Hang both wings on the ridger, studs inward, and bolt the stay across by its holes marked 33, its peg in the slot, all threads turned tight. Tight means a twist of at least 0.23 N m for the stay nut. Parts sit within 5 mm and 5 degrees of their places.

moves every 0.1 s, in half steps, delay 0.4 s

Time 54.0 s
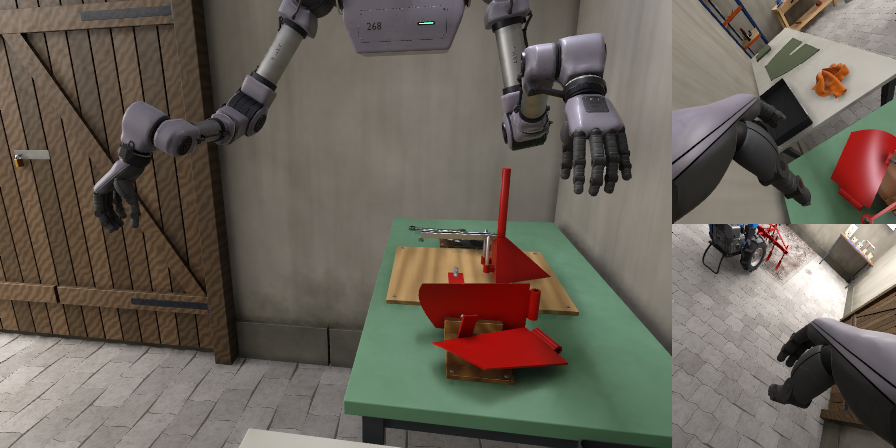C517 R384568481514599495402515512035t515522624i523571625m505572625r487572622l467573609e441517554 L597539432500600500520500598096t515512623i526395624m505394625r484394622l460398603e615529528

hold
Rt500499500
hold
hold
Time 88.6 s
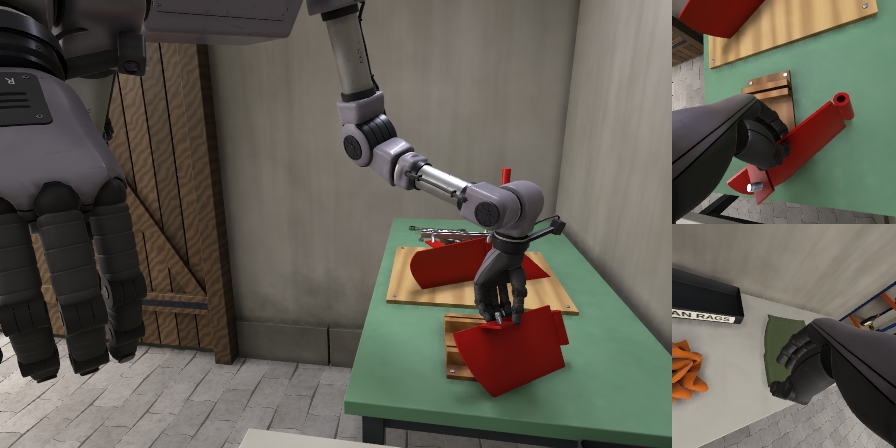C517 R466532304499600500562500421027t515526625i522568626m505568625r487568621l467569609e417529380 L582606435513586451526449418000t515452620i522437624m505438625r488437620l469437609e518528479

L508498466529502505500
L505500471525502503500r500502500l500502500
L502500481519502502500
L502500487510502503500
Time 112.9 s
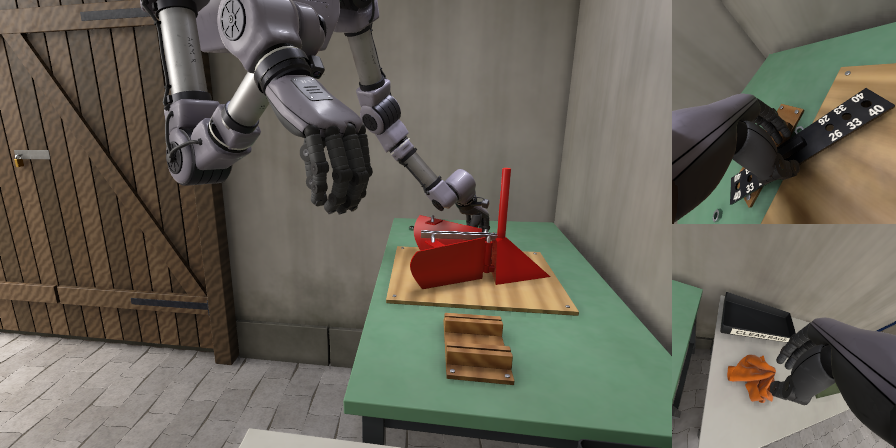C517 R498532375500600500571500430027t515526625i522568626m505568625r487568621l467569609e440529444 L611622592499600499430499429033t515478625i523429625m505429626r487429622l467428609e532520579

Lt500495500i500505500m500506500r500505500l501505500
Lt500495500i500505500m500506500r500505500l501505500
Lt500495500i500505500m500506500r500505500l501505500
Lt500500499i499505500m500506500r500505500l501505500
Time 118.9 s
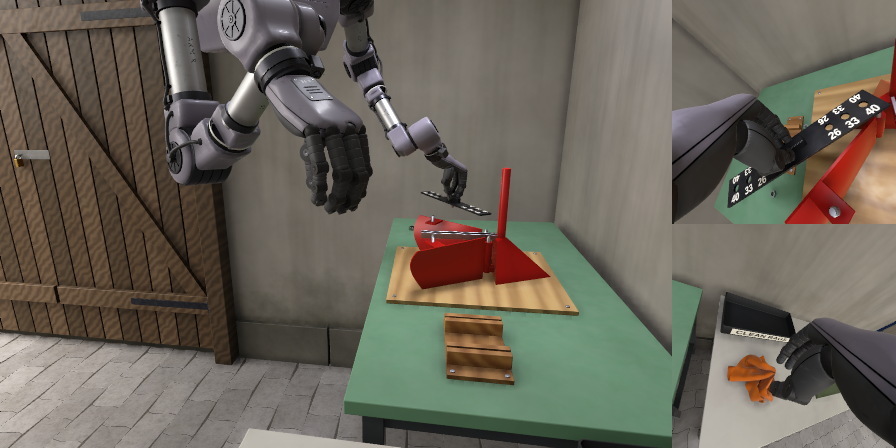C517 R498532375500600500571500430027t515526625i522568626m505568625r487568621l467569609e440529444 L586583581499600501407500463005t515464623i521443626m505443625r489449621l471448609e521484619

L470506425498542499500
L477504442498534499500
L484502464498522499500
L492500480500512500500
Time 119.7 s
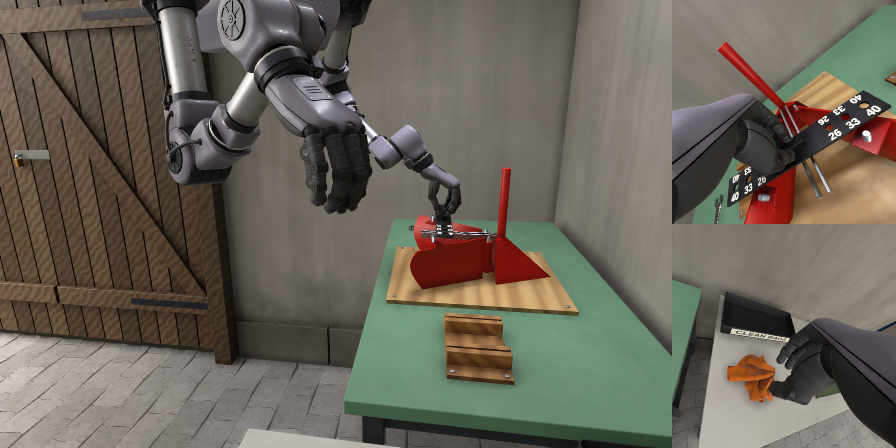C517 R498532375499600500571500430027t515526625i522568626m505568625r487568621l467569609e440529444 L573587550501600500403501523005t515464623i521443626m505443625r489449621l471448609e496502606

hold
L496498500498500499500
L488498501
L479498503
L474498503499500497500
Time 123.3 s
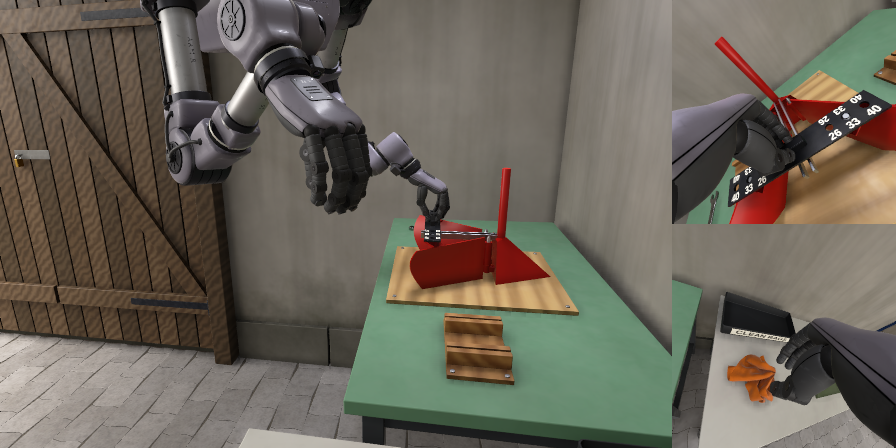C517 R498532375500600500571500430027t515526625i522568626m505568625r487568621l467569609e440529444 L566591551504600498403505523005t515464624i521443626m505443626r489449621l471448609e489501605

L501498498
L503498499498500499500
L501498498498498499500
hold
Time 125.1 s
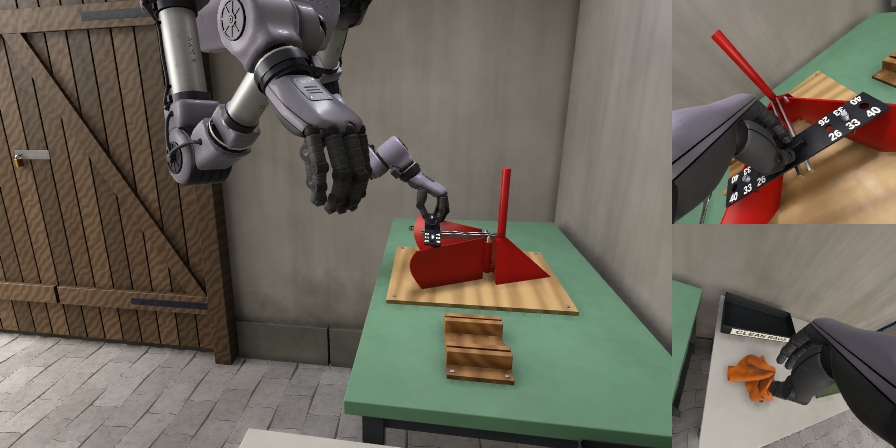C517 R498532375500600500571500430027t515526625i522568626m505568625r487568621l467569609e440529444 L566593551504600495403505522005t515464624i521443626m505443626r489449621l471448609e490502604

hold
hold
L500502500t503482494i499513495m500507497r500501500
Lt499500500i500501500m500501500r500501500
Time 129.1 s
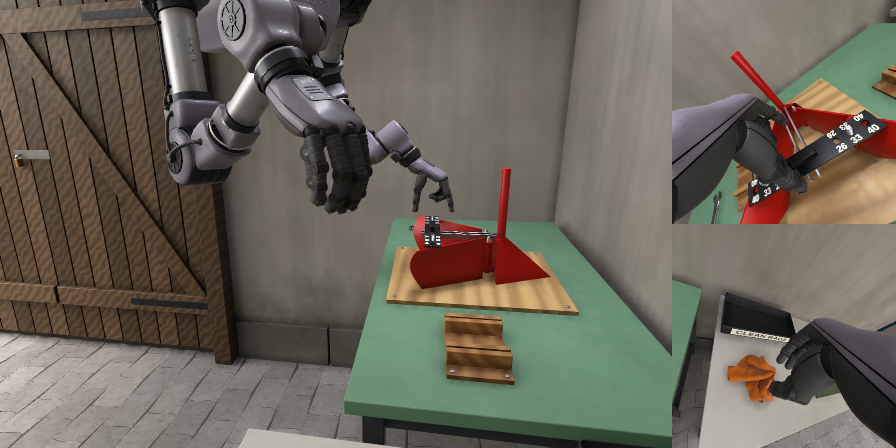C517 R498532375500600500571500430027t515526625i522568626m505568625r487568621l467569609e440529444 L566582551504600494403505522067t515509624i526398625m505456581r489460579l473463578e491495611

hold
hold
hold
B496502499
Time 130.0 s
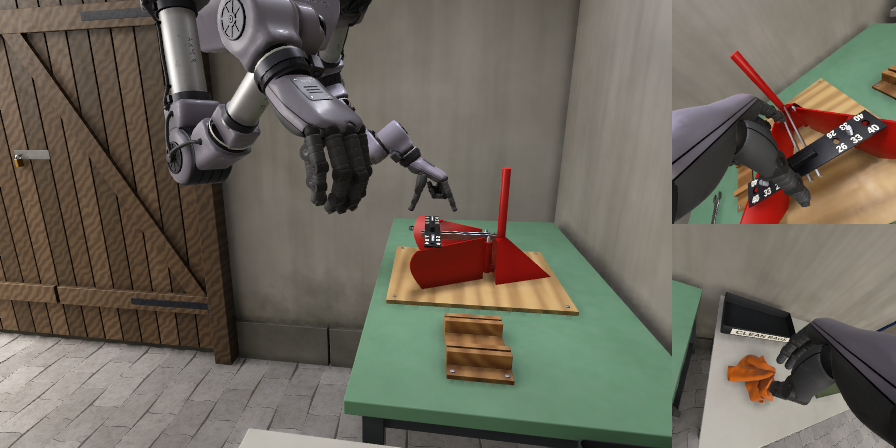C517 R498531376500600500571500430027t515526625i522568626m505568625r487568621l467569609e439529446 L566582552504600494403505522071t515512623i526396625m505457575r489460567l473463559e491495613

B450526489
B445529487
B442530486
B440530486
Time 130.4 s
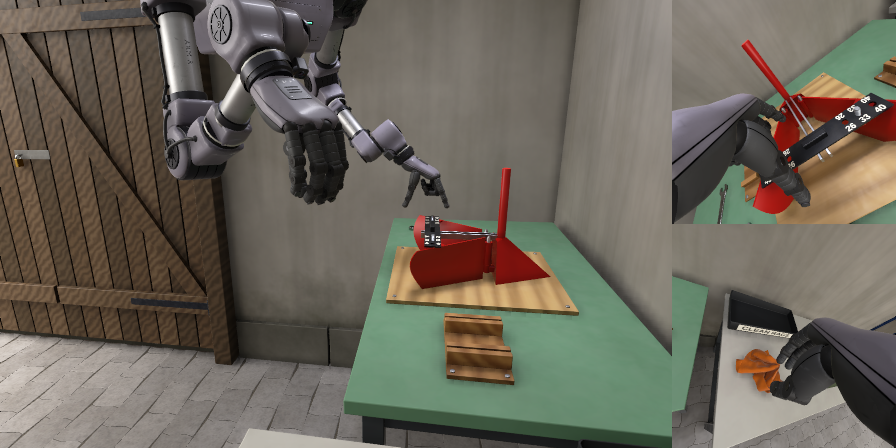C517 R491531388500600500570500429027t515526625i522568626m505568625r487568621l467569609e434529459 L562582563503600494403505524071t515512623i526396625m505457575r489460567l473463559e489495624

B440531486
B443530487
B448527488
B453524489
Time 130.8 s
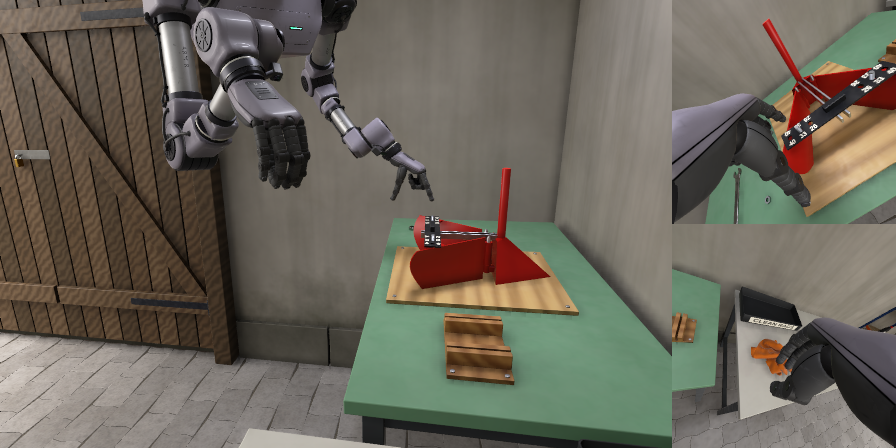C517 R476532416500600500567500426027t515526625i522568626m505568625r487568621l467569609e421529492 L555583587503600494404505528071t515512623i526396625m505457575r489460567l473463559e484495655

B457522490
B465518492
B473514494
B482509496
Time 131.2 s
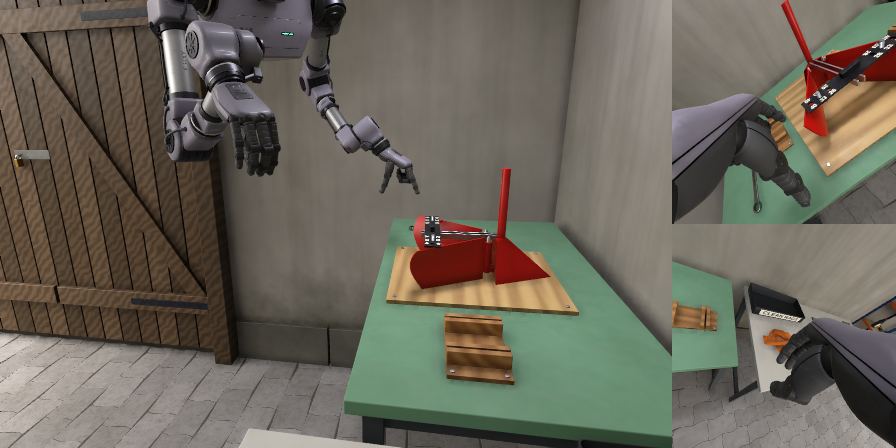C517 R465532440500600500564500423027t515526625i522568626m505568625r487568621l467569609e414529514 L550582608503600494405505532071t515512623i526396625m505457575r489460567l473463559e482495674

B492504498
hold
hold
hold
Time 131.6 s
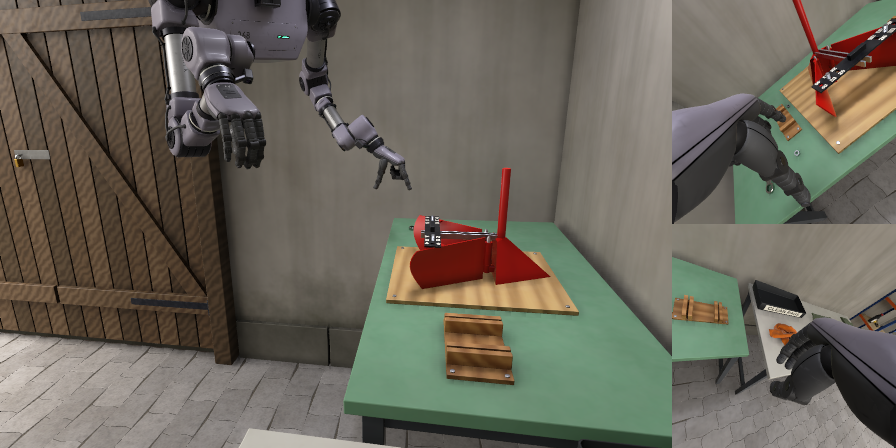C517 R457532458500600500562500422027t515526625i522568626m505568625r487568621l467569609e408529534 L546582624503600494406505534071t515512623i526396625m505457575r489460567l473463559e480495692

hold
hold
hold
hold
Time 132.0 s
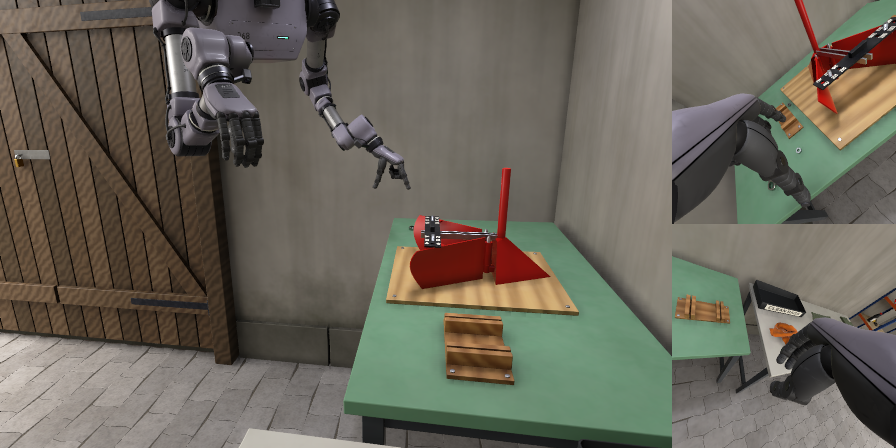C517 R457532459500600500562500421027t515526625i522568626m505568625r487568621l467569609e408529534 L546582624503600494406505535071t515512623i526396625m505457575r489460567l473463559e480495693

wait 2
L504508500500496500500t500495502i499504501
L511518501500492500500t500491502i499508501
L517534502502484501500t500489501i499510500
L526550506502474501500t500490500i499510500
L535566506504466502500t500491495i499509496
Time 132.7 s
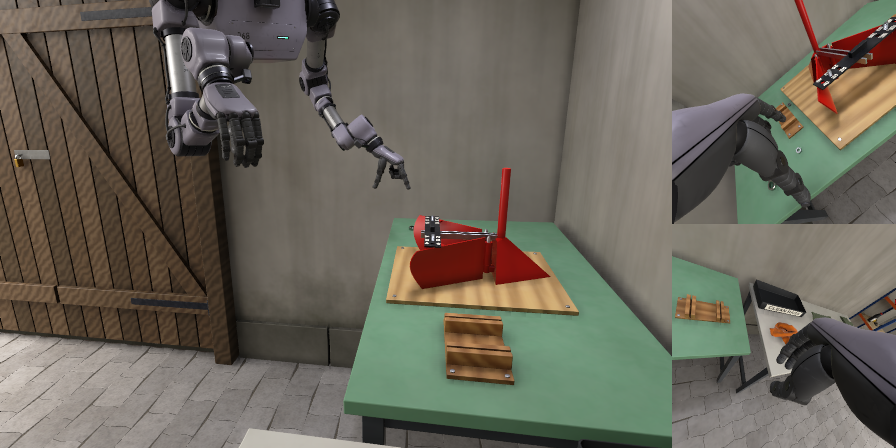C517 R457532459500600500562500421027t515526625i522568626m505568625r487568621l467569609e408529534 L547583624503600494406505533069t515511623i526397625m505457575r489460567l473463559e480496692

L541576507504462502500t500490491i499510492
L544580506504460502500t500490487i499509488
L546582507503458504500t500490488i499509488
L546580507503460504500t500491493i499509493
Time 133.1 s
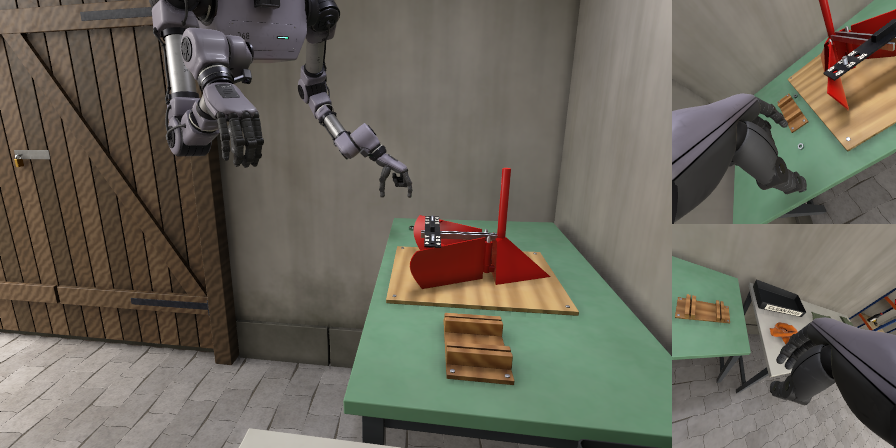C517 R457532459499600500562500421027t515526625i522568626m505568625r487568621l467569609e408529534 L551592625503600495402504519050t515498625i525409625m505457575r489460567l473463559e479502687

L544578506504460502500t500490497i499509497
L535568506504466502500t500494499i500503499
L531556504502472501500t501494498i500506497m500500498r500499498l500500499
L522538504502480501500t500502500i500502500m500500499r500500499l500500501
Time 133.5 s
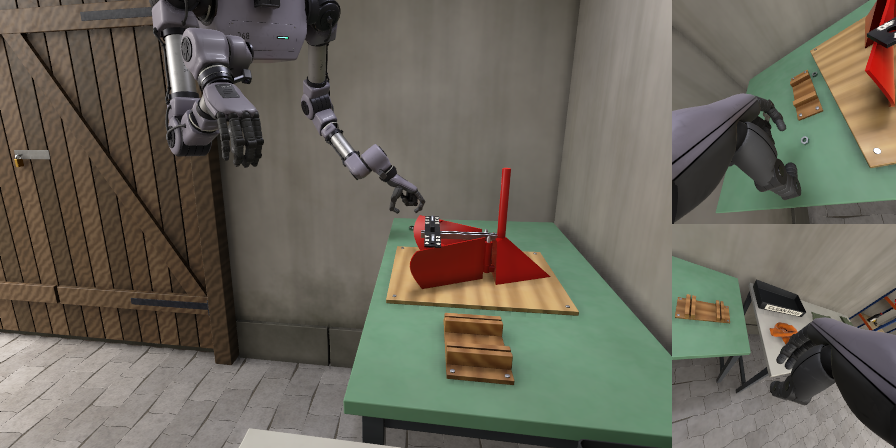C517 R457532459499600500562500421027t515526625i522568626m505568625r487568621l467569609e408529534 L561610627501600498401501489029t515484610i524423611m505457575r489460567l473463559e483516672

L512522503502488501500t500499500i500503501l500500501
L504510502m500500501r500500501
Lt500495499i499505498m500499500r500499500l500500499
L500500500500500500500t501488496i499513494m500500497r500500497l500500497
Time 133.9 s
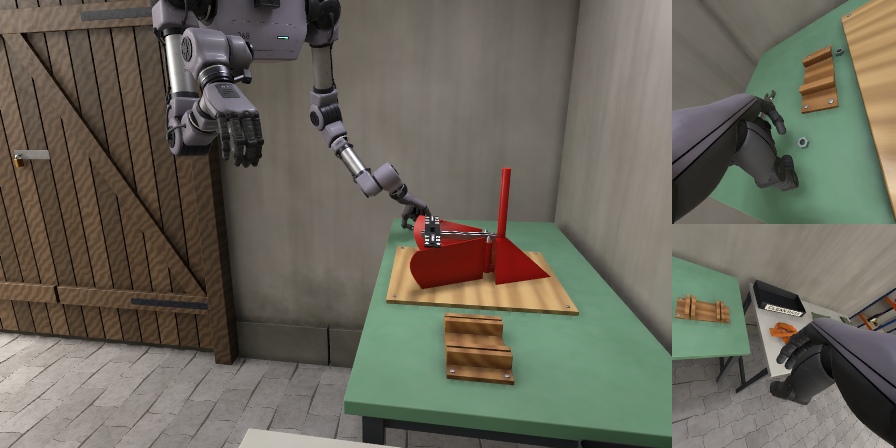C517 R457532459500600500562500421027t515526625i522568626m505568625r487568621l467569609e408529534 L569624628500600500407500464016t516476608i523432608m505457573r489460565l473463559e492525655

Lt500499500i500499500m500500501r500500501l500500499
Lr500500501l500500501
Lt499506502m500500502
Li500498501
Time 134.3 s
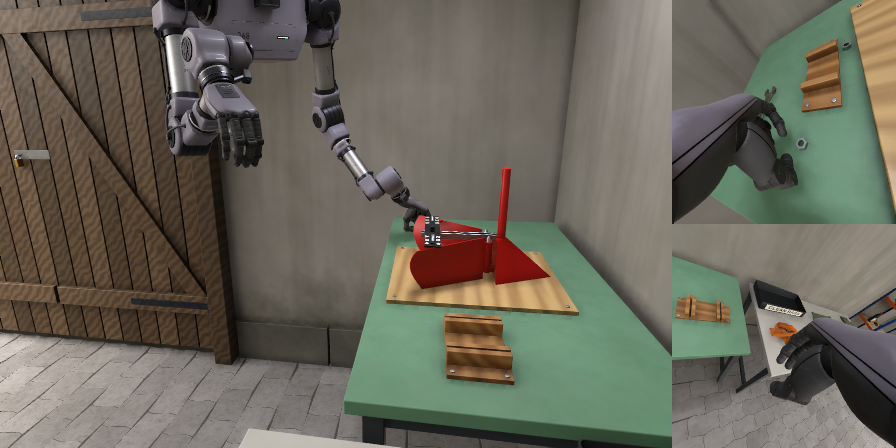C517 R457532459500600500562500421027t515526625i522568626m505568625r487568621l467569609e408529534 L569626628500600500407500462008t516471607i522438607m505456573r489460565l473463559e493526653

hold
hold
L504504497500504500500
L507510495500512500500
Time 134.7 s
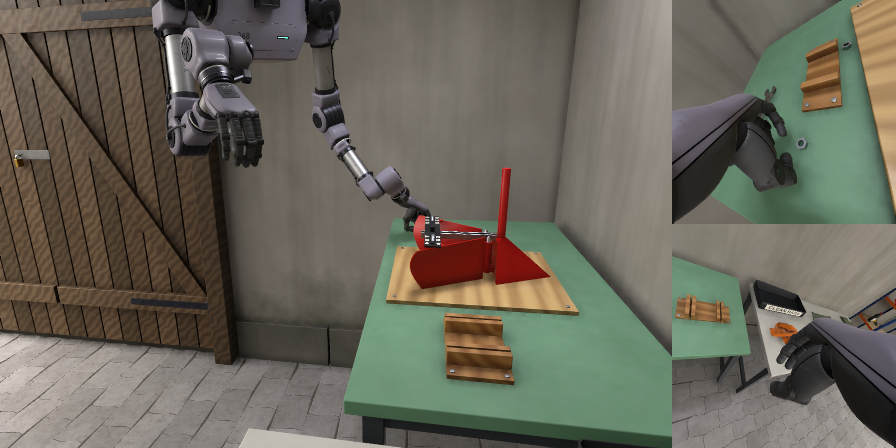C517 R457532459500600500562500421027t515526625i522568626m505568625r487568621l467569609e408529534 L569626628500600500407500462014t515474608i523433609m505457574r489460566l473463559e493526653

L511518492500520500500
L512522493500522500500
L512522494500518500500
L507520495500512500500
L501518498500506500500
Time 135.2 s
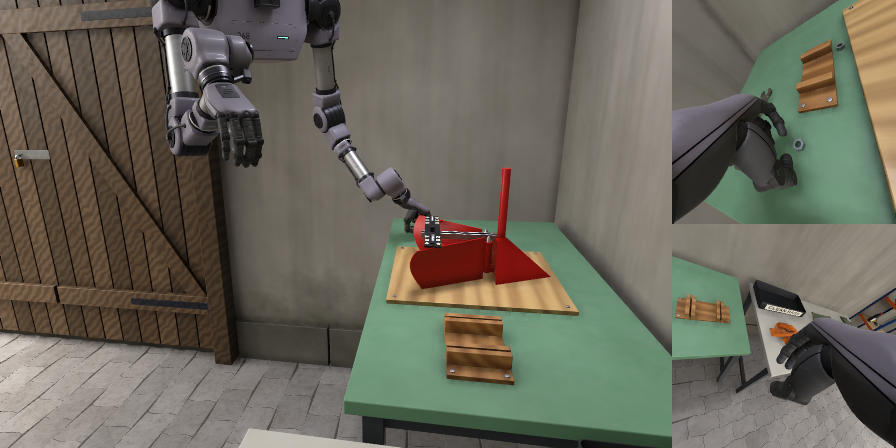C517 R457532459500600500562500421027t515526625i522568626m505568625r487568621l467569609e408529534 L570627627500600500405500468014t515474608i523433609m505457574r489460566l473463559e494526652

L498516499
L500510500
L500506500
L500504500
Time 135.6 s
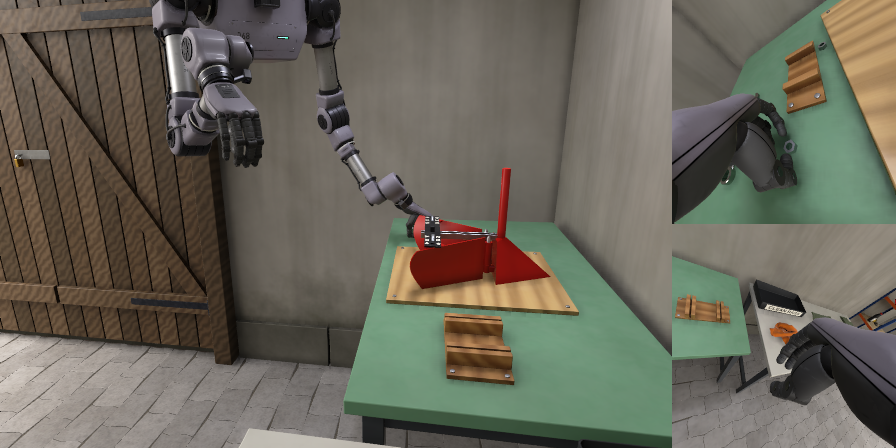C517 R457532459500600500562500421027t515526625i522568626m505568625r487568621l467569609e408529534 L572632626500600500402500480014t515474608i523433609m505457574r489460566l473463559e498527649

L500502500
hold
hold
L499500497t501496500i500503500
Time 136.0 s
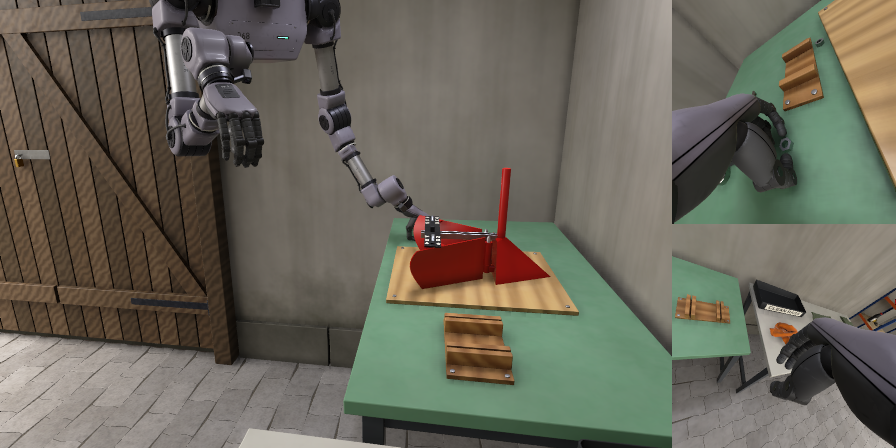C517 R457532459500600500562500421027t515526625i522568626m505568625r487568621l467569609e408529534 L572634626500600500402500480014t515474608i523433609m505457574r489460566l473463559e499527647

L500500496t500495500i499504500
L500502496i499505500
Li500504500
L498500499i499504500
Lt500498500i499504500
Lt500500501i500502500
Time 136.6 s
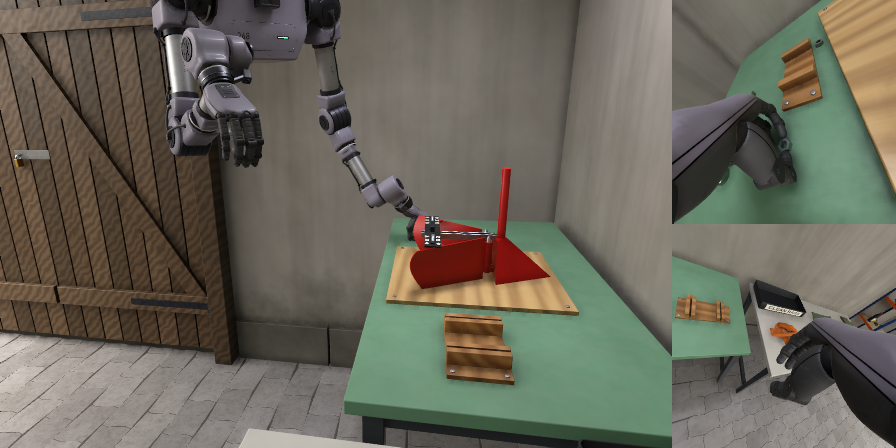C517 R457532459500600500562500421027t515526625i522568626m505568625r487568621l467569609e408529534 L572634626500600500402500480009t515471608i522436609m505457574r489460566l473463559e499527647

Lt501499499i500501499m500500499
Lt501497498i500503498m500500497r500500498l500500498
Lt501495498i500505497r500500497
Lm500500497r500500497l500500497
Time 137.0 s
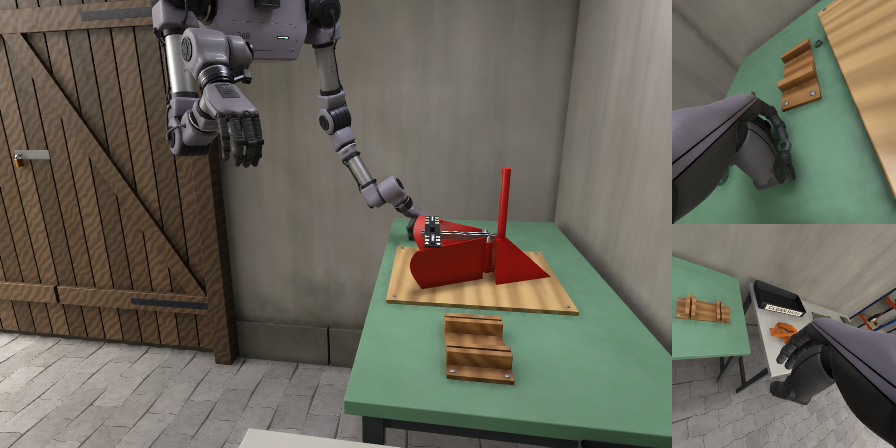C517 R457532459500600500562500421027t515526625i522568626m505568625r487568621l467569609e408529534 L572634625500600500402500480005t515469608i522441609m505457574r489460566l473463559e499527647

Lt501494499i500506498m500500497r500500497
Lm500500497r500500497l500500498
Lt501494498m500500497r500500497l500500498
Lm500500497r500499497l500500498
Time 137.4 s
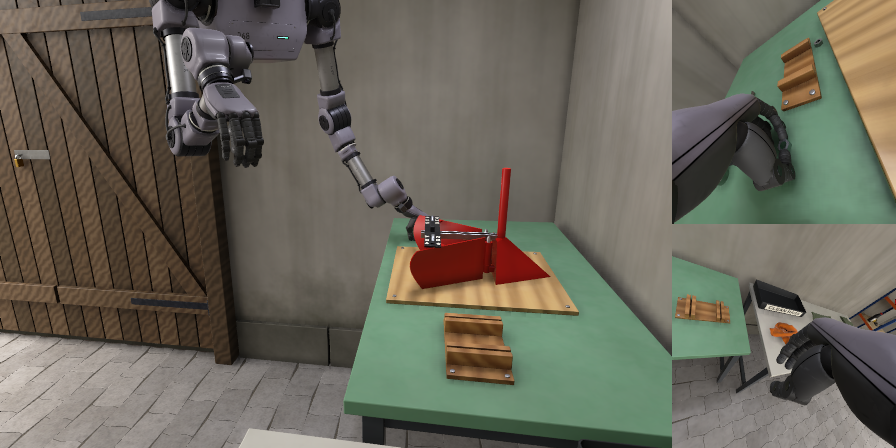C517 R457532459500600500562500421027t515526625i522568626m505568625r487568621l467569609e408529534 L572634625500600500402500480004t515469607i522441609m505456572r489460564l473462558e499527647

hold
L500498500m500500497r500499497l500499498
L500494500
L500482500
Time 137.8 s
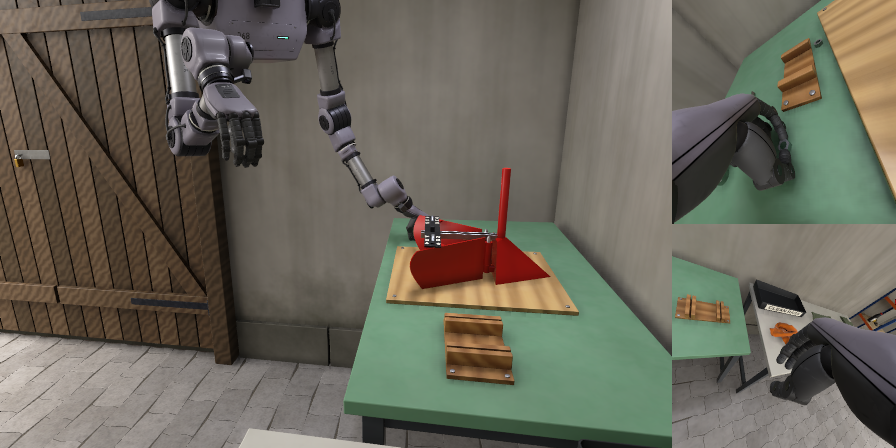C517 R457532459500600500562500421027t515526625i522568626m505568625r487568621l467569609e408529534 L572634625500600500402500480004t515468608i522441609m505456567r488459559l473462555e499527647

L500470500m500499498r500499499l500499498
L502454492500502500500
L500438482500504500500
L500424469500508500500
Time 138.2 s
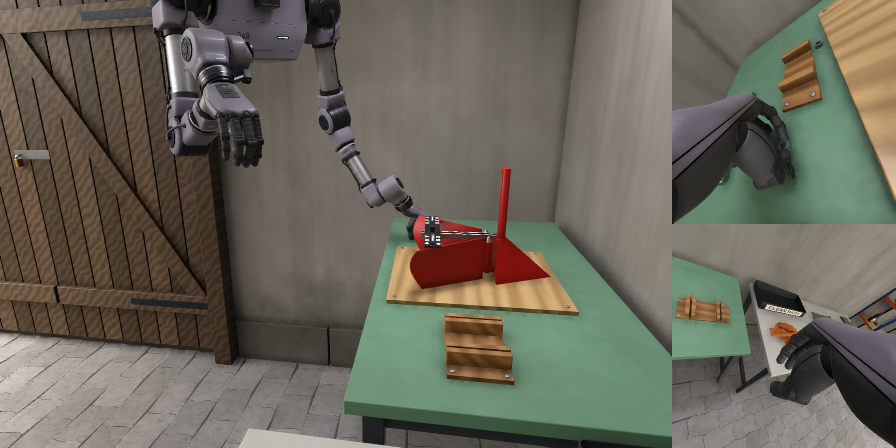C517 R457532459500600500562500421027t515526625i522568626m505568625r487568621l467569609e408529534 L572633625500600500402500480004t515468608i522441609m505456564r488458556l473462553e499527647

L498418459500510500500
L499410446500512500500
L497410441500514500500
L498412439500514500500
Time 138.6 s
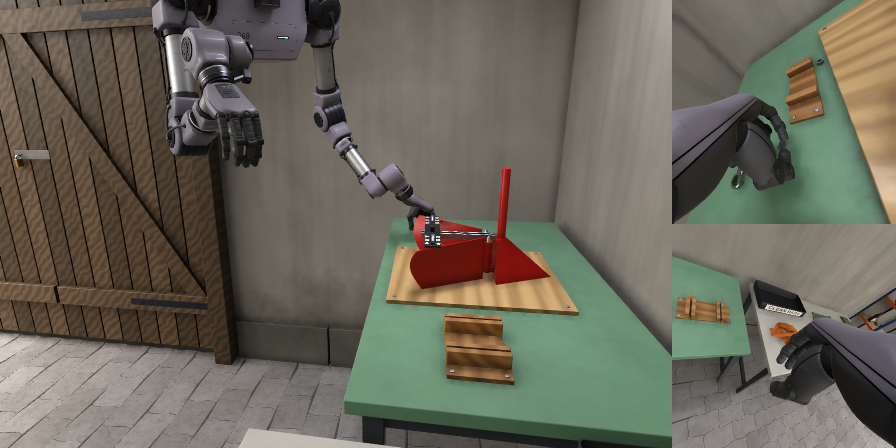C517 R457532459500600500562500421027t515526625i522568626m505568625r487568621l467569609e408529534 L572622623500600500402500482004t515468608i522441609m505455563r488457556l472461551e495525654

L497414438500514500500
L497426432500514500500
L498448426500516500500
L497472414500520500500
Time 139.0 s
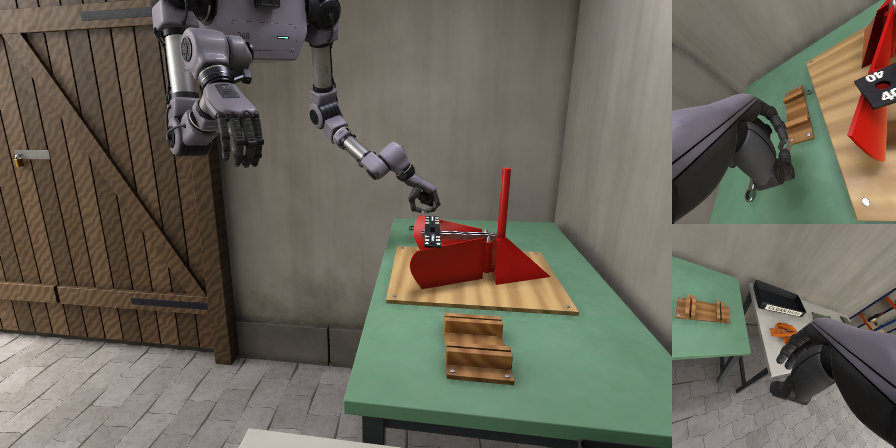C517 R457532459500600500562500421027t515526625i522568626m505568625r487568621l467569609e408529534 L572602611500600500400500491004t515468608i522441609m505455563r488457556l472461551e491523660

L496496407499522502500
L495510409499520502500
L497516419500518500500
L497512441500514500500
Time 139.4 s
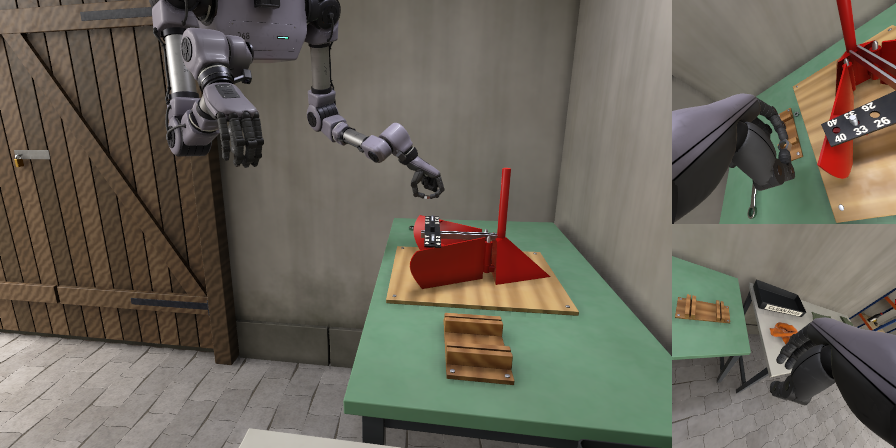C517 R457532459500600500562500421027t515526625i522568626m505568625r487568621l467569609e408529534 L571588593500600500400500505004t515468608i522441609m505455563r488457556l472461551e488527651

L499508466498508499500
L500504487
hold
L500500500500500500500
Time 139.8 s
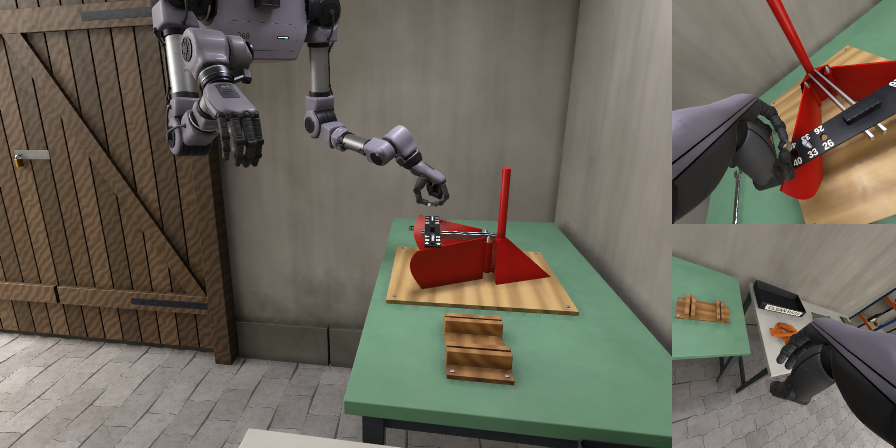C517 R457532459499600500562500421027t515526625i522568626m505568625r487568621l467569609e408529534 L570590576500600501402500519004t515468608i522441609m505455563r488457556l472461551e487530636

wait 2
L500508500500488500500
L500518500500472500500
L499520497500456500500
L499516497500444500500
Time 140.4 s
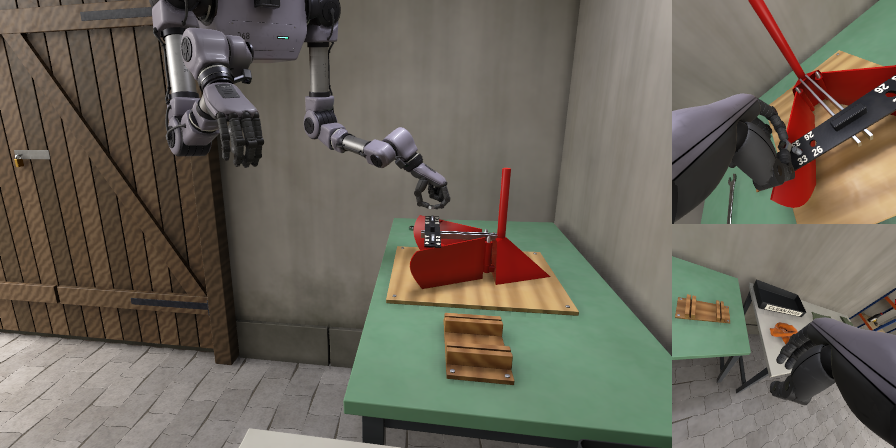C517 R457532459500600500562500421027t515526625i522568626m505568625r487568621l467569609e408529534 L570590574500600500402500520004t515468608i522441609m505455563r488457556l472461551e487530634

L499512497500434500500
L498510499500426500500t500494498i499507496l500499500
L498508499500422500500
L498504499502426501500
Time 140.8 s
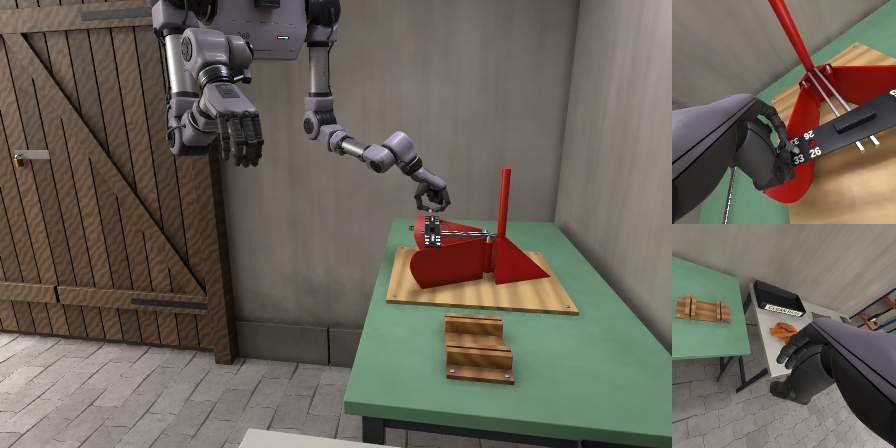C517 R457532459500600500562500421027t515526625i522568626m505568625r487568621l467569609e408529534 L570593574500600500400500501004t515468608i522441609m505455563r488457556l472461551e487531629

L498502499502424501500
L498504499502422501500
L498504499502424501500
L498504499499424502500
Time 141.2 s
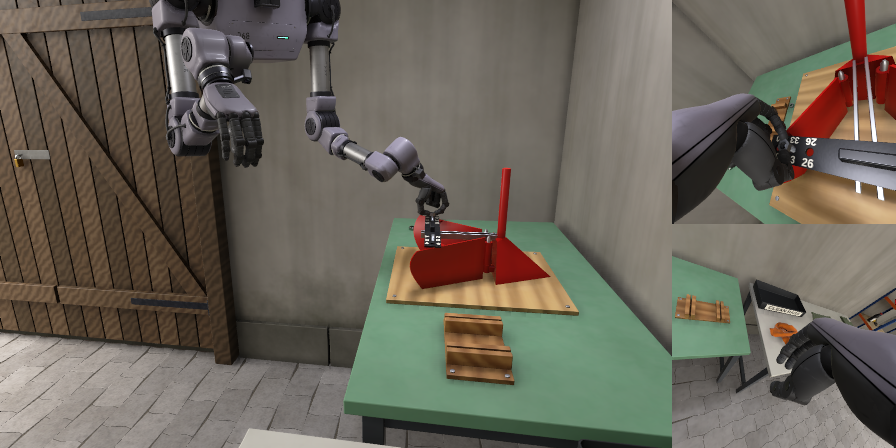C517 R457532459500600500562500421027t515526625i522568626m505568625r487568621l467569609e408529534 L570596574500600499414500449004t514468608i522441609m505455563r488457556l472460551e490531617

L496502498499424502500
L498502499502424501500
L498502499502424501500
L499500497499424502500
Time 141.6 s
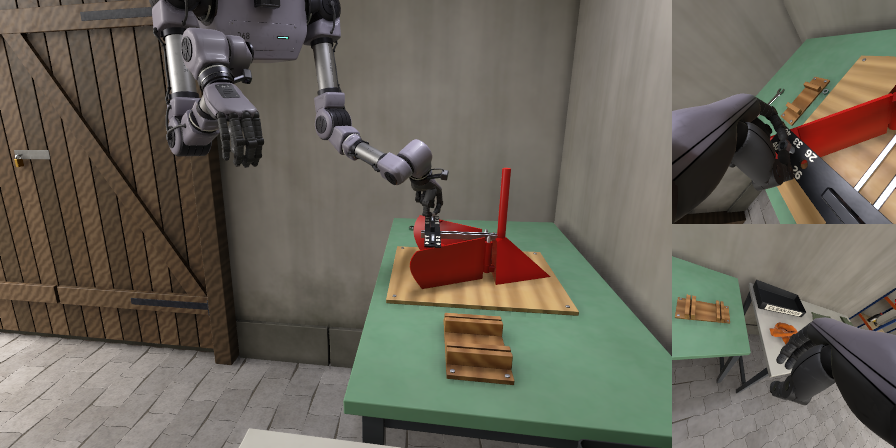C517 R457532459500600500562500421027t515526625i522568626m505568625r487568621l467569609e408529534 L570596573501600500462500408004t514468608i522441609m505455563r488457556l472460551e502527602

L499500497499436502500
L498500499500452500500
L500500500500470500500
Lt502494499
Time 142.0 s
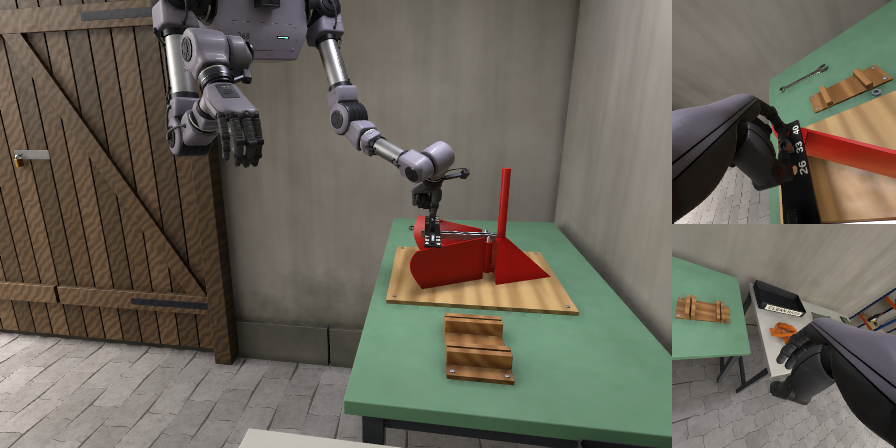C517 R457532459500600500562500421027t515526625i522568626m505568625r487568621l467569609e408529534 L569597573501600500511500401004t514468608i522442609m505455563r488457556l472460551e511524595

hold
hold
L500502500500504500500t502493497i499508496
L500504500500506500500t502492497
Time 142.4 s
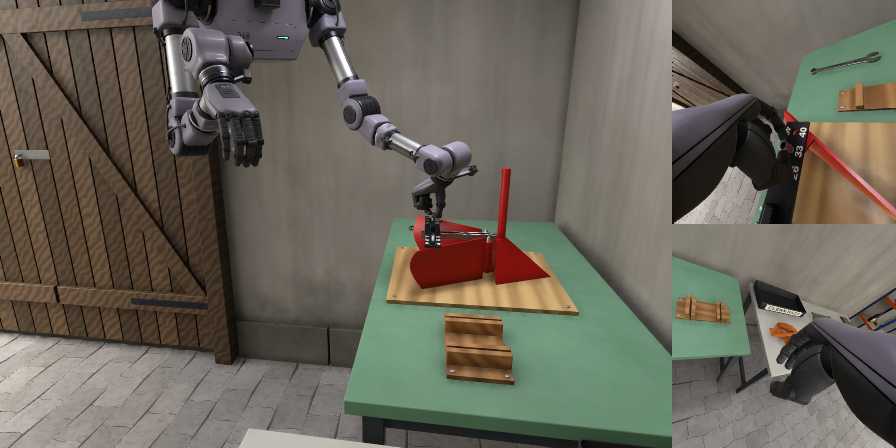C517 R457532459500600500562500421027t515526625i522568626m505568625r487568621l467569609e408529534 L569597573500600500547500412004t514468608i522442609m505455563r488457556l472460551e519520593

L500506500500508500500t502491497i499509496
L500504500500514500500
L499504502500524500500i499509495
L499504502500534500500
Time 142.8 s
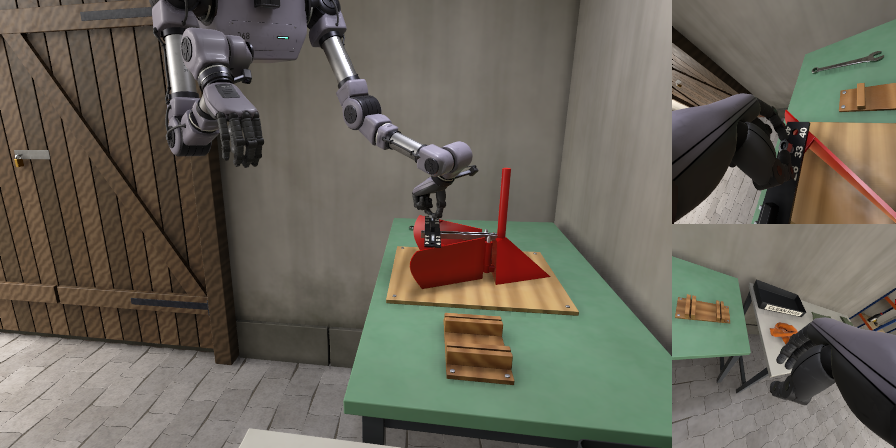C517 R457532459500600500562500421027t515526625i522568626m505568625r487568621l467569609e408529534 L569597573500600500546500411004t515468608i522442609m505455563r488457556l472460551e519520593

L499504502500550500500
L502502501500568500500
L502502501500586500500
L502502501498598499500
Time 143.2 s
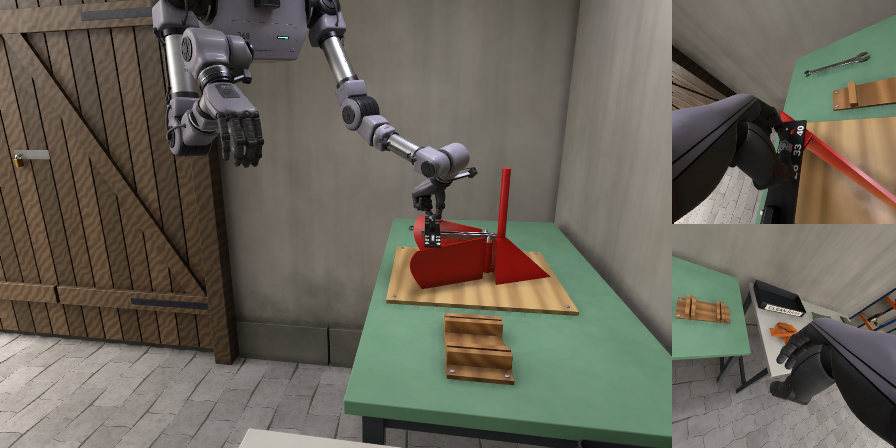C517 R457532459500600500562500421027t515526625i522568626m505568625r487568621l467569609e408529534 L569598573500600500533500406004t515468609i522442609m505455563r488457556l472460551e516521593

L502502501498604499500
L502502501500602500500
L500502500498604499500
L500502500498604499500
